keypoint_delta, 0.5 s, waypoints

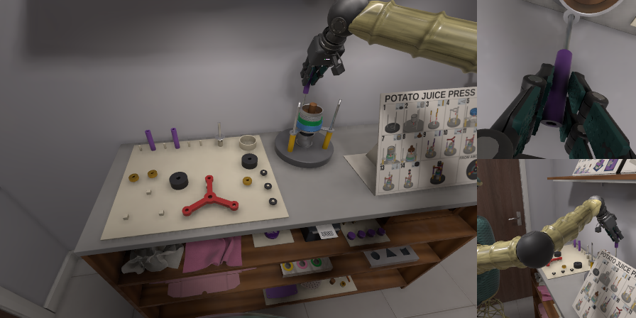R 236 272 731, -7 82 56, -99 -1 -12, 18. Base. Head -3 41. Camera 526, 0 66 75, 100 0 0

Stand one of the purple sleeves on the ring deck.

R501571500490500499508500501 B500500500
